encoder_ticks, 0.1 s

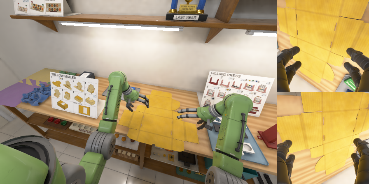R joints 13 -10 87 42 90 -147 -28, 538 -182 141, 16 44 -88, 0 89 45, 126, tips 18 -74 147, 18 74 147, -18 74 147, -18 -74 147. L joints 6 -2 76 50 91 -151 -9, 557 133 154, 15 -43 -89, -14 88 -45, 99, tips 18 58 146, 18 -58 147, -18 -58 147, -18 58 147. Torso joints 651. Base. Camera 114 22 686, 72 19 -66, 26 -97 0
2195,1937,3033,2528,3069,374,1727,126,18,-74,147,18,74,147,-18,74,147,-18,-74,147,2111,2023,2916,2616,3085,332,1948,99,18,58,146,18,-58,147,-18,-58,147,-18,58,147,651,0,0,2048

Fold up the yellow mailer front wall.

2202,1927,3034,2528,3078,377,1723,122,18,-67,147,18,67,147,-18,67,147,-18,-67,147,2104,2025,2902,2626,3072,344,1941,90,18,50,147,18,-52,147,-18,-52,147,-18,52,147,651,0,0,2048
